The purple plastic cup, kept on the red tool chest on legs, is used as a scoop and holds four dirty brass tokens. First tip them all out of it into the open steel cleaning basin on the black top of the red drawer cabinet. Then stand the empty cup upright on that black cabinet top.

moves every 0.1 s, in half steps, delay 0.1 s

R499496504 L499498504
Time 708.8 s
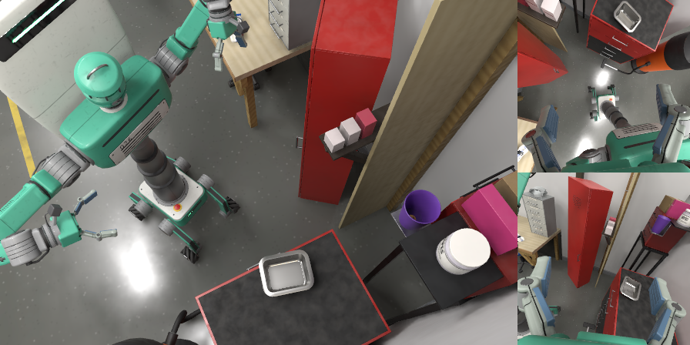C567 R381773334580531552555496417116e270807316 L465761448513592463453473416116e453768530

B502498495
B508491484
B516482469
B523472454
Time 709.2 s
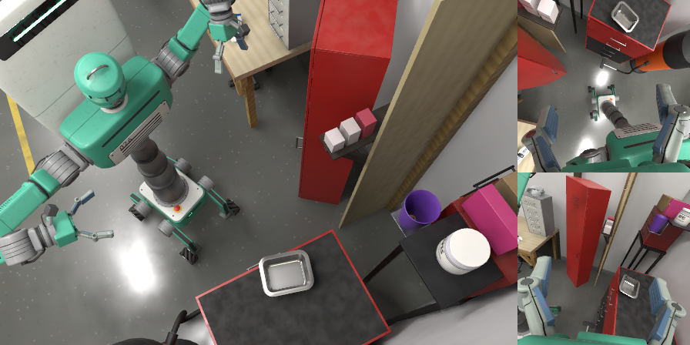C567 R379773333581531550554496416116e268807316 L465761445512592462451472417116e454768526

B528465441
B532460432
B534457427
B534458427
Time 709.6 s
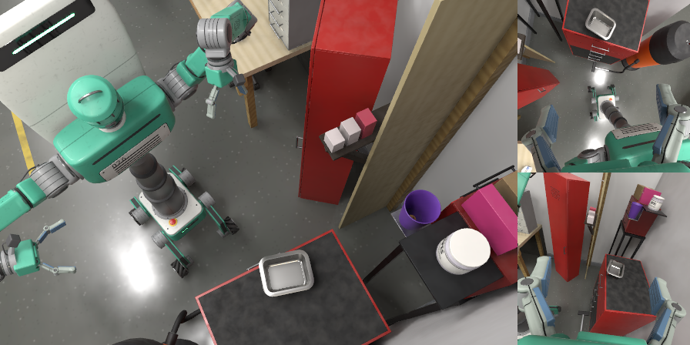C567 R356773307589531534537496407116e246808313 L461761401504592461437473428116e464767490

B533461431
B529466439
B523473451
B516481465
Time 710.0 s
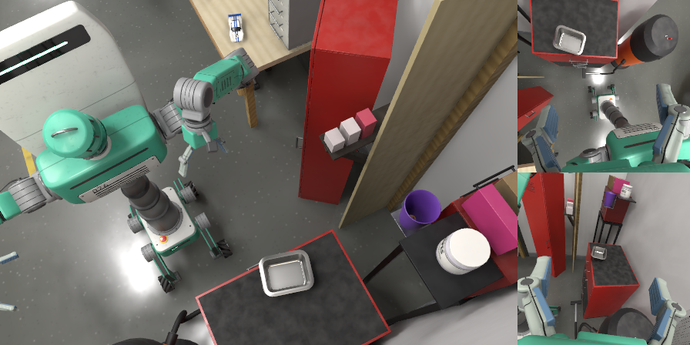C567 R326774287594530517519496402116e220807314 L447761359497592462424473441116e469768445

B509490481
hold
hold
hold
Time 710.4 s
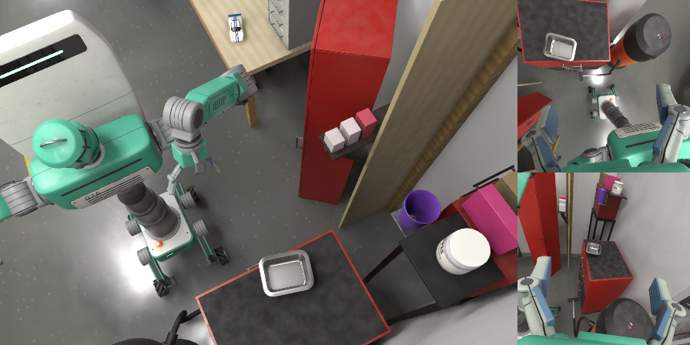C567 R319773284594531512514496401116e212806316 L443761350496592462421473445116e470769431

hold
hold
hold
hold
